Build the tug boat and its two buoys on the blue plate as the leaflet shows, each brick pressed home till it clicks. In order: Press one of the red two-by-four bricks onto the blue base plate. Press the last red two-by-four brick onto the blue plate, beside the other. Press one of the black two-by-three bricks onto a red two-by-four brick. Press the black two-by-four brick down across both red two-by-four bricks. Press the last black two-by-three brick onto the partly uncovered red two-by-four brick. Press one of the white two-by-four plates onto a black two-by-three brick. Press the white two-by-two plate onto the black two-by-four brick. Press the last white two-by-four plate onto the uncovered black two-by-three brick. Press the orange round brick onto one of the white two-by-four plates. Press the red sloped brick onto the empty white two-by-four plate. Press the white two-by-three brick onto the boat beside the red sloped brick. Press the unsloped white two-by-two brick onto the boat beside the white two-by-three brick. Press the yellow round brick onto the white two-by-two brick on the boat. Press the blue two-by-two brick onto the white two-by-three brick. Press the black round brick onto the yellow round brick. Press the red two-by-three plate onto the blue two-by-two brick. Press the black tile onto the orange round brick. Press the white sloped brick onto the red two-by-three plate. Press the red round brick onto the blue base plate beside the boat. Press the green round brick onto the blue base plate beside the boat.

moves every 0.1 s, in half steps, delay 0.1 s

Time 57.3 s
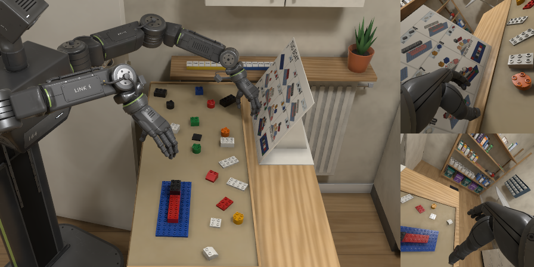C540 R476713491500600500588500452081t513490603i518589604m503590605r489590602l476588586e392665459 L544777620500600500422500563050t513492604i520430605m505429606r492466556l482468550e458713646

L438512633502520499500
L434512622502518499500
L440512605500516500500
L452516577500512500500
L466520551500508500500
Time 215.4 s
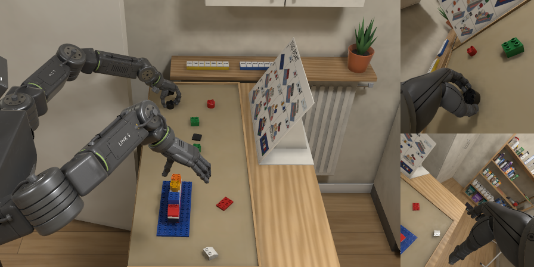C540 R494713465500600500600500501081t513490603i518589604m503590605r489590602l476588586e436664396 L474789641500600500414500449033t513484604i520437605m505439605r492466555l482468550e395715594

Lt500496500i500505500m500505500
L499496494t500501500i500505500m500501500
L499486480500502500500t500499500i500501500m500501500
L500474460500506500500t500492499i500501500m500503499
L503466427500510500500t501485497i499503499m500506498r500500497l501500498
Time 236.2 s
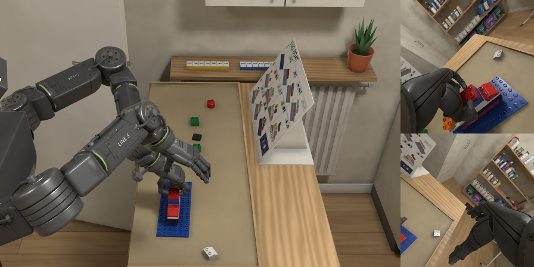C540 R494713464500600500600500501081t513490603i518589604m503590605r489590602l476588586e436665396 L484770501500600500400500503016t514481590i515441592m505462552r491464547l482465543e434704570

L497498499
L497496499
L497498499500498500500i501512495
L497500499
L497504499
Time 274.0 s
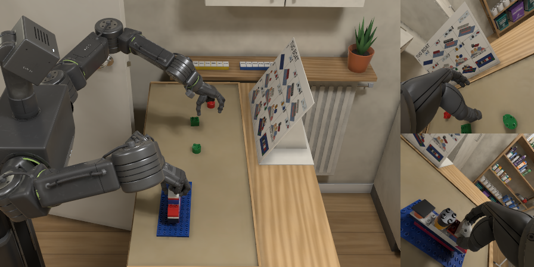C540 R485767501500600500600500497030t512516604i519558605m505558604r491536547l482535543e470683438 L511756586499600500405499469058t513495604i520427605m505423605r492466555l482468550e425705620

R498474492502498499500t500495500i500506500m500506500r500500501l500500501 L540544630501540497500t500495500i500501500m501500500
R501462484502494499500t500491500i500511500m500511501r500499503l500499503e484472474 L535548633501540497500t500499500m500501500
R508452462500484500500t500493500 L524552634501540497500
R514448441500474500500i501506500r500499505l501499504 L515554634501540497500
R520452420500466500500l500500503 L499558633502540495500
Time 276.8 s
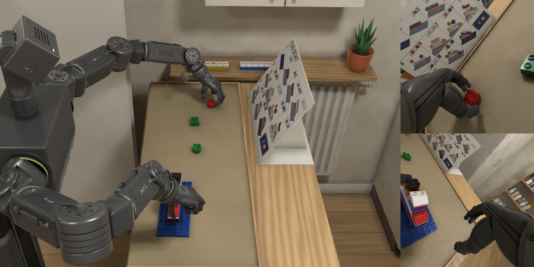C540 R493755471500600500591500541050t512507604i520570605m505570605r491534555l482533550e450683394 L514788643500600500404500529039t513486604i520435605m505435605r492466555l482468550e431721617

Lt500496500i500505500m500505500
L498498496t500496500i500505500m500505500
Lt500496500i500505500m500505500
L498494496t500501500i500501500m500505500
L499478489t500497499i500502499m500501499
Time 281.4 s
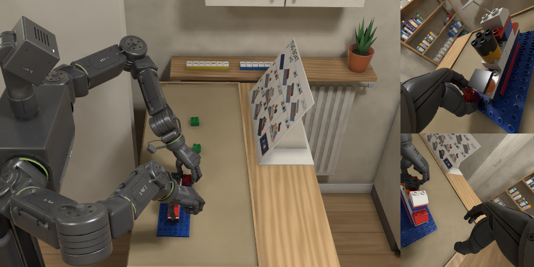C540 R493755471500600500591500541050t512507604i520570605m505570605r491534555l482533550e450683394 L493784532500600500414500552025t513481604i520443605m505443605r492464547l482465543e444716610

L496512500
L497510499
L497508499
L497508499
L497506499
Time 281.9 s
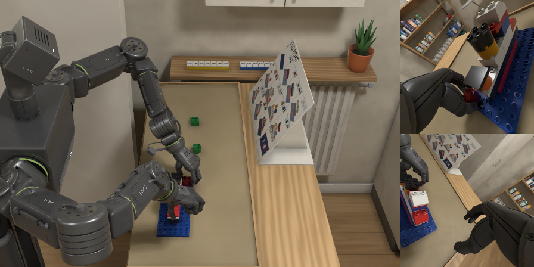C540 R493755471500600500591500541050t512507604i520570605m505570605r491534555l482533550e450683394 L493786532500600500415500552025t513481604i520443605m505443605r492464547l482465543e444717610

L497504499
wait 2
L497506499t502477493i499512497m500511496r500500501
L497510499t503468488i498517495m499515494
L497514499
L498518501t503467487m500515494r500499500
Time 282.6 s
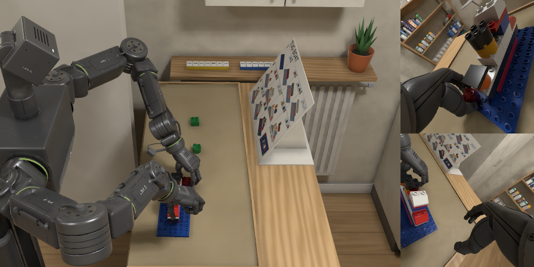C540 R493755471500600500591500541050t512507604i520570605m505570605r491534555l482533550e450683394 L493787532500600500415500552024t513480604i520444605m504444605r492464547l482465543e444718610

L498518501
L498518501
hold
hold
hold
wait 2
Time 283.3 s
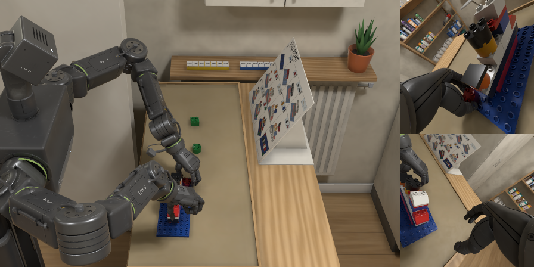C540 R493755471500600500591500541050t512507604i520570606m505570605r491534555l482533550e450683394 L493788532500600500415500552024t513480604i520444605m505444605r492464547l482465543e444718609

hold
L498520501
hold
L498522501
L498524501
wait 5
L497512499t501483495i499509497m499508497
L497504499t500501500i500501500m500501500
L497500499i500499500m500499500
L496498502t500501500i500498500m501498500
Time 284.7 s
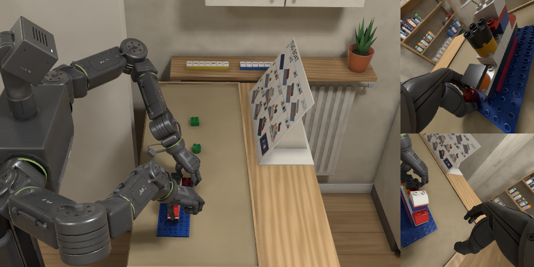C540 R493755471500600500591500541050t512507604i520570606m505570605r491534555l482533550e450683394 L493788532499600501415499552025t513481604i520443605m505444605r492464547l482465543e444718609

L496496502t500501500i500497500m500498500
L496494500t500502500i500497500m500497500
L497490499499500498500t500507500i500492500m500491500r500502502l500500502
L498486496i500492500m500491500r500501503l500501503
L499488498499498498500m500494500r500502505l500502505
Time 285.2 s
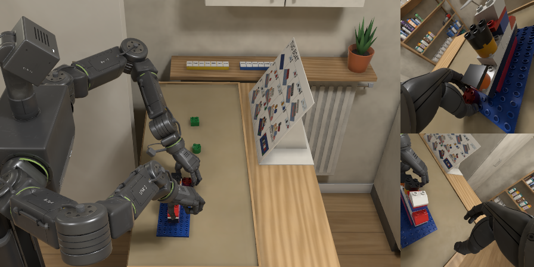C540 R493754471500600500591500541050t512507604i520570606m505570605r491534555l482533550e450683394 L493787532500600500415499552034t513485604i520438605m505438605r492464548l482465543e444718610

Lr500501503
Lt500500501l500500502
Lr500500502l501500501
Ll501500501
hold
Lt500495500i500505500m500505500r500500502l500500501
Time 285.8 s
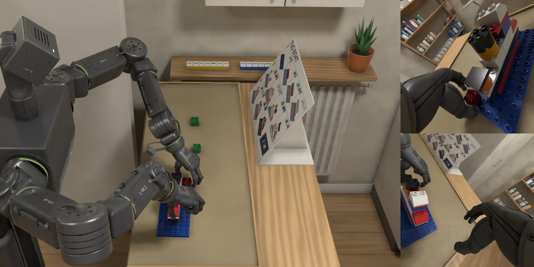C540 R493755471500600500591500541050t512507604i520570606m505570605r491534555l482533550e450683394 L493786532500600500414500552044t513489605i520432605m505432605r492466554l482467549e444718610

L499504498l500500501
Lt500495500i500505500m500505500
Lt500495500i500505500m500505500
L497500499t500496500i500505500m500504500
Lt500498500i500505500m500505500
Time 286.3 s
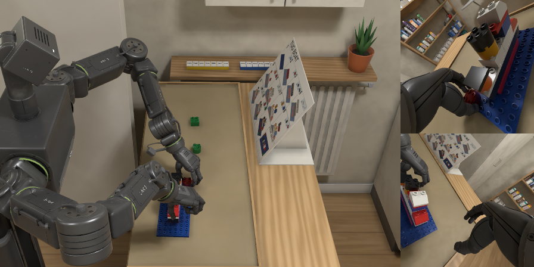C540 R493755471500600500591500541050t512507604i520570606m505570605r491534555l482533550e450683394 L493786532500600500414500552031t513483605i520439605m505440605r492466555l482467550e444718610

Lt500501499i500505500m500505500
Li500505500m500499500
Lt501486497i499505498m500504498r500500499l500500499
Lt502472492i498509497m499510496r500500497l500500498
L497504499t502471492i498510497l501500498
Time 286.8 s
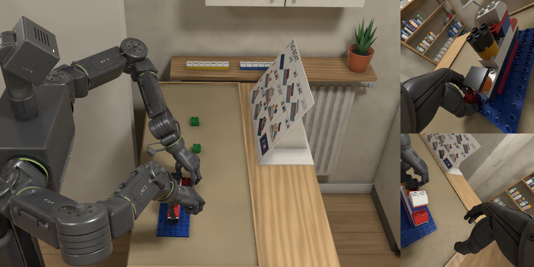C540 R493755471500600500591500541050t512507604i520570606m505570605r491534555l482533550e450683394 L493786532500600500414500552026t513482604i520443605m505443605r492466555l482467549e444718610

L497510499t502476493l501500498e506500495
L497518499i498512496m500512496r500500498l501499498
L498522501t503473490i498514495m500513495r500500498l500500498
L498524501t504470488i498515495m500514494r500500498l500500498
L498522501t504467486i498516495m500515494r500500498l500500498
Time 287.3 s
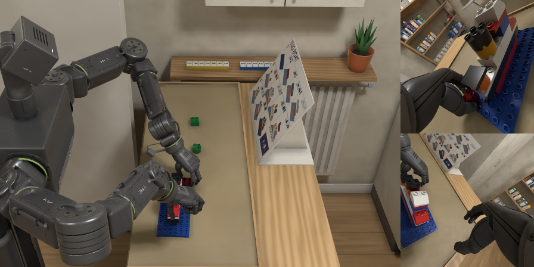C540 R493754471500600500591500541050t512507604i520570605m505570605r491534555l482533550e450683394 L493787532501600500414501552024t512480604i519444605m504443604r492466551l483467546e444718610

Lr500500498
Lr500500498l500499498
hold
hold
Lr499499499l500499499
hold
hold
L498518501
L498520501r500499499
hold
L498522501
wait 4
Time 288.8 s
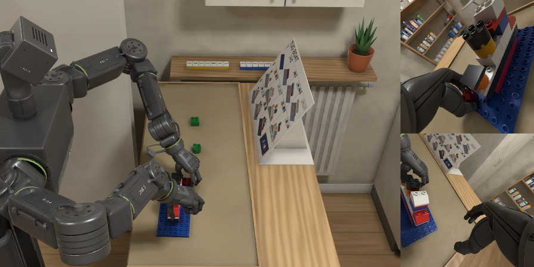C540 R493755471500600500591500541050t512507604i520570605m505570605r491534555l482533550e450683394 L493788532501600500414501552023t511480604i519444605m504443604r491464547l482465543e444718609

hold
L499508503t504472490i499513496m501512496r500499500
L499498503t503476492i499511497m501510497
L501494502t503478494i499509498m501509498
L501494502t502480494i498508498m500508498
L500496500t502481495m500508498
Lt501483496m500508498
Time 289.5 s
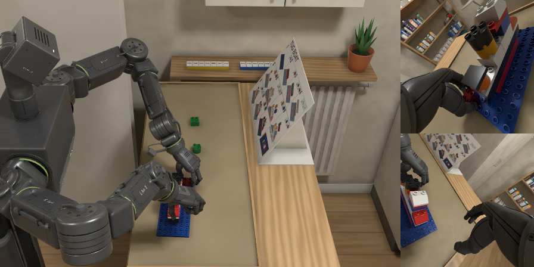C540 R494755471500600500591500541050t512507604i520570605m505570605r491534555l482533550e450683394 L494787532500600500414500552025t512480604i520443605m505443604r492464547l482465543e444718610

L497502499i499508498
L497504499t501483496m500507498
Lt501484496i499507498
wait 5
L500500500
L500498500
L500496500
L502494499
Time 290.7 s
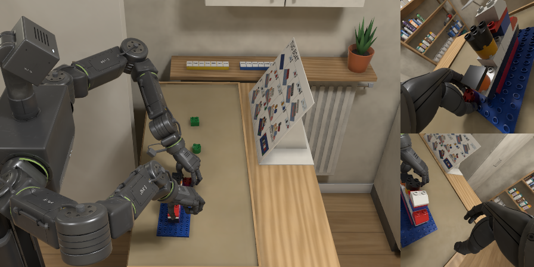C540 R493755471500600500591500541050t512507604i520570606m505570605r491534555l482533550e450683394 L494787532500600500414500552025t512481604i520443605m505443605r492464547l482465543e444718609

hold
L500498500
L500500500
L500500500
hold
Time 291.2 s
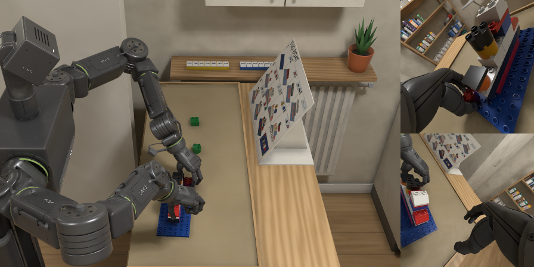C540 R493755471500600500591500541050t512507604i520570606m505570605r491534555l482533550e450683394 L494787532500600500414500552025t512481604i520443605m505443605r492464547l482465543e444718609

L498498501
L496498500
hold
hold
L499498498
hold
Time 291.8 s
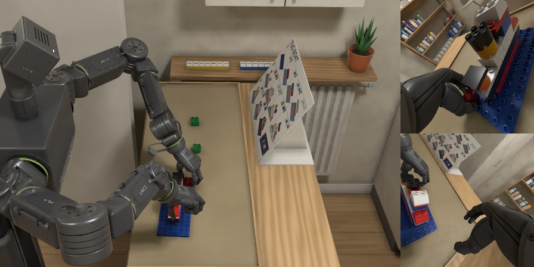C540 R493755471500600500591500541050t512507604i520570606m505570605r491534555l482533550e450683394 L494787532500600500414500552025t512481604i520443605m505443605r492464547l482465543e444718610

hold
L500502500
L497504499
hold
hold
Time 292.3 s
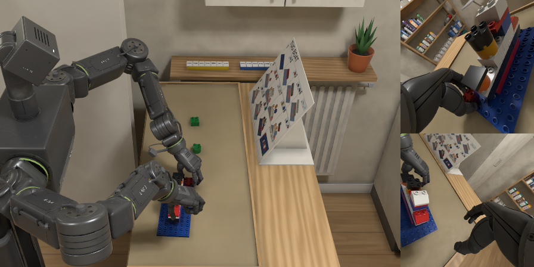C540 R493755471500600500591500541050t512507604i520570606m505570605r491534555l482533550e450683394 L494787532500600500414500552025t512481604i520443605m505443605r492464547l482465543e444718609

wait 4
L498500501
L498498501
L500496500
L502494499
hold
L500496500
L500498500
L500500500
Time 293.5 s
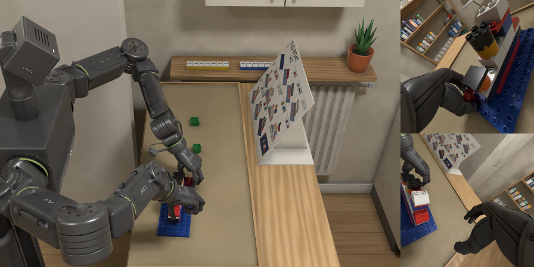C540 R493755471500600500591500541050t512507604i520570605m505570605r491534555l482533550e450683394 L495787532500600500414500552025t512481604i520443605m505443605r492464547l482465543e445718609

hold
L498500501
L496498500
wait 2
L499498498
Lt502485496i499506499m500508497
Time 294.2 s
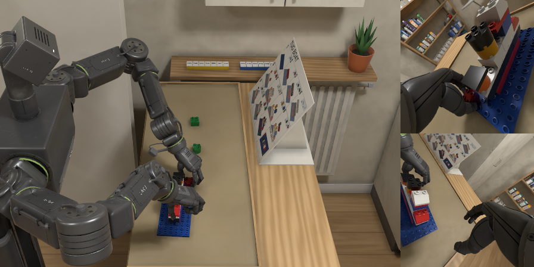C540 R493755471500600500591500541050t512507604i520570606m505570605r491534555l482533550e450683394 L495787532500600500414500552025t512481604i520443605m505443605r492464547l482465543e444718609

hold
L500502500
L497504499
hold
hold
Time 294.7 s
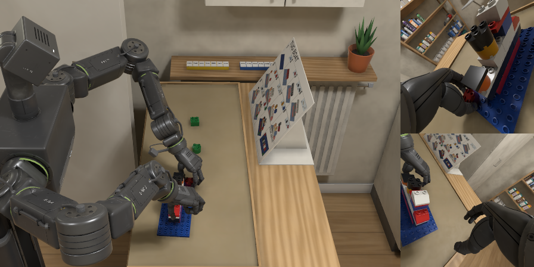C540 R493755471500600500591500541050t512507604i520570605m505570605r491534555l482533550e450683394 L495787532500600500414500552025t512481604i520443605m505443604r492464547l482465543e445718609

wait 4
L498500501
L498498501
L500496500
L500494500
hold
L500496500
hold
L500500500
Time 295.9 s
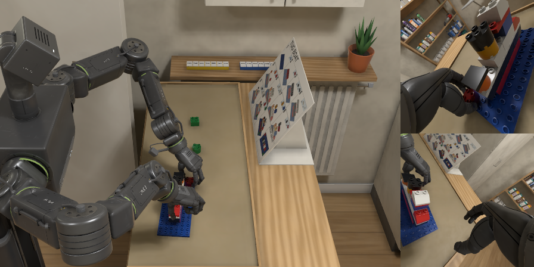C540 R493755471500600500591500541050t512507604i520570605m505570605r491534555l482533550e450683394 L495787532500600500414500552025t512481604i520443605m505443604r492464547l482465543e445718609

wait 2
L497498499
hold
L496498497
hold
L499498498
hold
L500502500
L498504501
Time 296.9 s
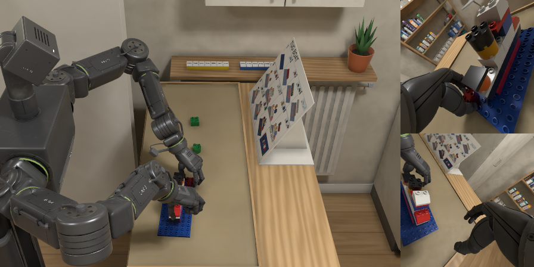C540 R493755471500600500591500541050t512507604i520570606m505570605r491534555l482533550e450683394 L495787532500600500414500552025t512481604i520443605m505443604r492464547l482465543e445718609

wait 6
Lt501492499i499503499m500504499
Lt500501500i500501500m500501500
Li500499500m500499500
Lt500501500i500498500m500498500
Lt500502500i500497500m500498500
L497500499t500503500i500497500m500497500
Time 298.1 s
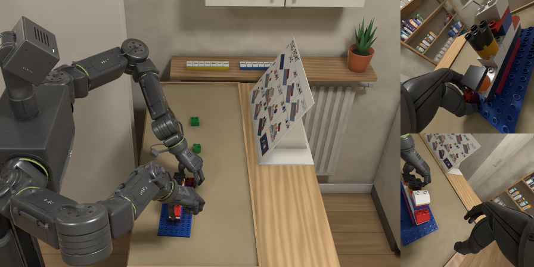C540 R493755471500600500591500541050t512507604i520570606m505570605r491534555l482533550e450683394 L495787532500600500414500552029t512483604i521442605m505441605r492464547l482465543e445718609

Lt500508500i500491500m500492500r500502502l500501503
Lt501509500i500490500m500490501r500502503
Lt501509500r500502506l500501505
Lt501504500i499496500
Lt500501500r500501503
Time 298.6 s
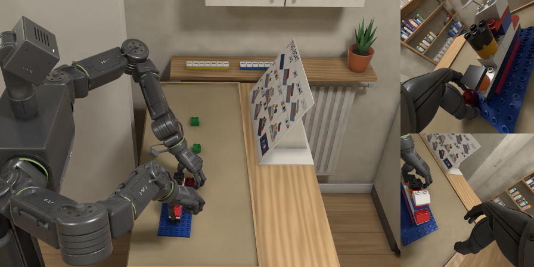C540 R493755471500600500591500541050t512507604i520570606m505570605r491534555l482533550e450683394 L495787532500600500414500552050t513493605i521430605m505430606r492466552l482466547e445718609

Lt500499500r500500502l500500501
Lr500500502l500500501
L498496501
L498494501l501501502
L497490499r500500501l501501501
L497482504500504500500e500484500
L498466510500508500500e494472505
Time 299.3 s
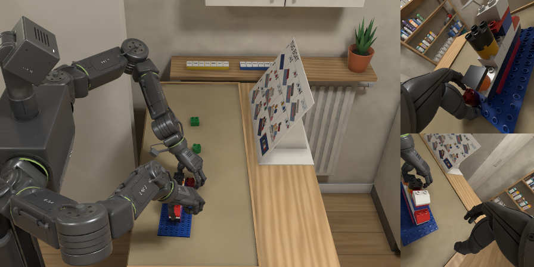C540 R493755471500600500591500541050t512507604i520570606m505570605r491534555l482533550e450683394 L495787532500600500414500552050t513492605i520430606m505430606r492466555l482467550e445718609

L500460527501516502500
L504462547501528502500
L506472569501538502500
L508480581500544500500
L509484588499548498500
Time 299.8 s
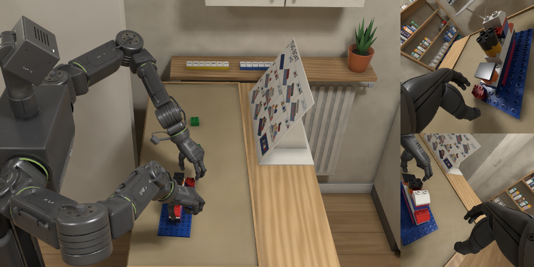C540 R493755471500600500591500541050t512507604i520570605m505570605r491534555l482533550e450683394 L496781539499600501422499563050t513492605i520430606m505430606r492466556l482467550e440711613

L510488589499548498500
L510490589499550498500
L510490589500550500500
L510492589498550501500
L508492590498550501500
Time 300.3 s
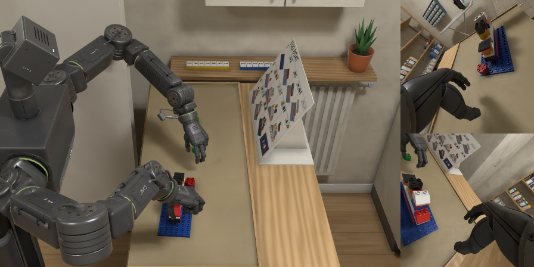C540 R493755471500600500591500541050t512507604i520570606m505570605r491534555l482533550e450683394 L498779557500600501447499585050t513492605i520430606m505430606r492466556l482467550e430710618

L508498586497550499500
L506504578499546498500
L506516560500536500500
L502528539502524499500e522508491
L500528518502514499500
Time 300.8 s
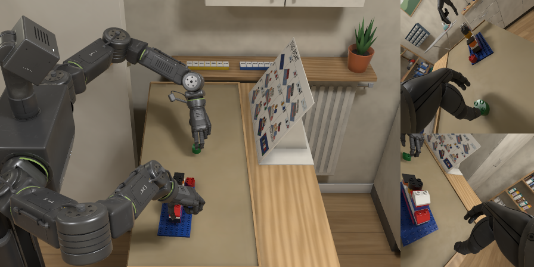C540 R493755471500600500591500541050t512507604i520570605m505570605r491534555l482533550e450683394 L500779574500600499477501597050t513492605i520430606m505430606r492466556l482467550e430713619

L498520505
hold
hold
hold
hold
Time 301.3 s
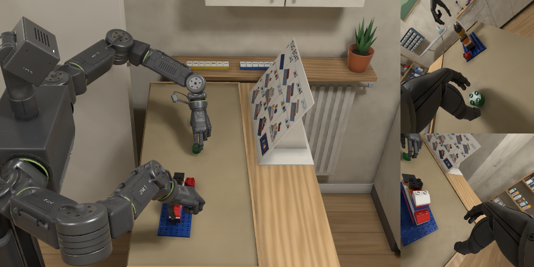C540 R493755471500600500591500541050t512507604i520570606m505570605r491534555l482533550e449683394 L500783576500600500483500598050t513492605i520430606m505430606r492466556l482467550e431714618

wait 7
L497516495t500495500i500504500m501505500
L496532493
L496536493t500495500i500504500m500505500
L498526496t500496500i500505500m500506500
L499512498500502500500t500496500i500505500m500506500
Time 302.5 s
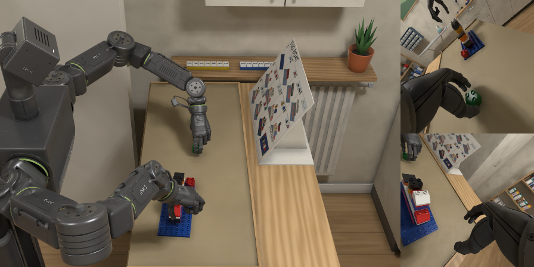C540 R493755471500600500591500541050t512507604i520570606m505570605r491534555l482533550e450683394 L500787576500600500483500598040t513487605i520434606m505435606r492466556l482467550e432716617

L497504499t500496500i500505500m500506500
Lt500496500i500506500m500506500
Lt500496500i500506500m500506500
Lt500495500i500506500m500504500
L496496497t500501500i500506500m500500499
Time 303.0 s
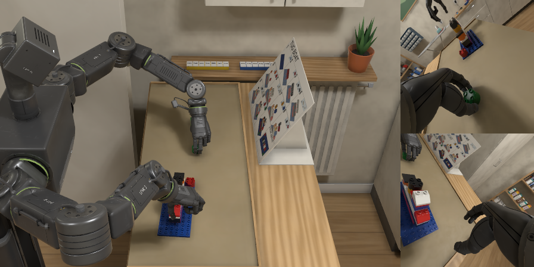C540 R493755471500600500591500541050t512507604i520570606m505570605r491534555l482533550e450683394 L500789576500600500484500599028t513483605i520442606m505443606r492466556l482467550e433716617

L489486488t500496499i500502499m500503498
L479474473t500490498i500504499m500506498r500500498l500500499
L462464448500498500500t501486497i499504498m500507498l500500498
L445458425r500500497l501500498
L434456406t501487498i499505499m499507498l501500498e480476513
